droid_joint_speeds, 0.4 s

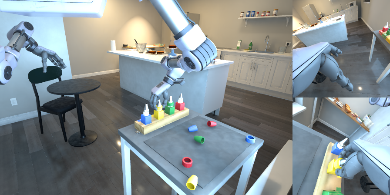R joints -19 39 101 74 -84 -100, 241 -372 958, 0 0 -100, -19 98 0, 31, tips 13 22 124, 22 67 125, 5 70 125, -11 40 60, -27 38 54. L joints 9 12 114 49 -95 -16, 460 194 1146, -18 -27 -95, -77 64 -3, 96, tips 15 12 123, 26 -105 124, 5 -106 125, -16 -106 122, -40 -102 103. Torso joints 713. Base. Camera -581 -148 1347, 92 -17 -37, -18 -98 1

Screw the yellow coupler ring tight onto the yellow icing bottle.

[-0.66, 0.22, 0.35, -0.14, 1.55, 1.56, 1.00, 0.005, 0.011, -0.005, 0.000, -0.007, -0.002, 0.000, -0.006, -0.002, 0.000, 0.003, -0.007, -0.001, 0.003, -0.006, 0.01, -0.01, -0.01, -0.01, 0.00, 0.00, 0.00, 0.000, 0.000, 0.000, 0.000, 0.000, 0.000, 0.000, 0.000, 0.000, 0.000, 0.000, 0.000, 0.000, 0.000, 0.000, 0.000, 0.000, 0.000, 0.000]
